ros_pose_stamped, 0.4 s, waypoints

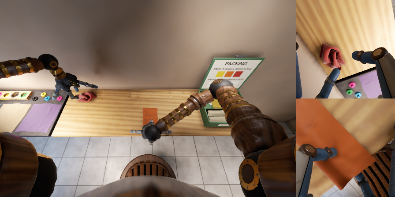R 379 -21 9, 32 -1 -95, -95 1 -32, 63, tips 0 -41 179, 142 0 162, 0 41 179, -144 0 159. L 601 524 197, 0 0 -100, -94 -34 0, 49, tips 0 35 179, 145 0 159, 0 -34 179, -144 0 160. Base. Head 0 56. Camera 107 3 872, 56 0 -83, 0 -100 0
right_pose: {position: {x: 0.3790, y: -0.0211, z: 0.0091}, orientation: {x: -0.696, y: 0.700, z: -0.114, w: 0.111}}
right_gripper: {position: 0.0630}
right_thumb: {thumb_x: 0.0000, thumb_y: -0.0412, thumb_z: 0.1786}
right_index: {index_x: 0.1416, index_y: 0.0000, index_z: 0.1615}
right_middle: {middle_x: 0.0000, middle_y: 0.0415, middle_z: 0.1785}
right_ring: {ring_x: -0.1442, ring_y: 0.0001, ring_z: 0.1590}
left_pose: {position: {x: 0.6011, y: 0.5241, z: 0.1971}, orientation: {x: 0.819, y: -0.574, z: 0.002, w: 0.001}}
left_gripper: {position: 0.0494}
left_thumb: {thumb_x: 0.0000, thumb_y: 0.0346, thumb_z: 0.1789}
left_index: {index_x: 0.1448, index_y: 0.0000, index_z: 0.1588}
left_middle: {middle_x: 0.0002, middle_y: -0.0343, middle_z: 0.1788}
left_ring: {ring_x: -0.1436, ring_y: 0.0000, ring_z: 0.1597}
base: {forward: 0.0000, left: 0.0000, turn_left: 0.000}
head: {pan: -0.001, tilt: 0.978}

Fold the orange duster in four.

right_pose: {position: {x: 0.3865, y: -0.0212, z: 0.0197}, orientation: {x: -0.707, y: 0.707, z: -0.027, w: 0.024}}
right_gripper: {position: 0.0618}
right_thumb: {thumb_x: 0.0000, thumb_y: -0.0402, thumb_z: 0.1786}
right_index: {index_x: 0.1461, index_y: 0.0000, index_z: 0.1574}
right_middle: {middle_x: 0.0000, middle_y: 0.0416, middle_z: 0.1786}
right_ring: {ring_x: -0.1461, ring_y: 0.0001, ring_z: 0.1574}
left_pose: {position: {x: 0.6009, y: 0.5240, z: 0.1973}, orientation: {x: 0.819, y: -0.574, z: 0.002, w: 0.001}}
left_gripper: {position: 0.0495}
left_thumb: {thumb_x: 0.0000, thumb_y: 0.0338, thumb_z: 0.1789}
left_index: {index_x: 0.1456, index_y: 0.0000, index_z: 0.1584}
left_middle: {middle_x: 0.0002, middle_y: -0.0337, middle_z: 0.1788}
left_ring: {ring_x: -0.1463, ring_y: 0.0000, ring_z: 0.1569}
base: {forward: 0.0001, left: 0.0000, turn_left: 0.000}
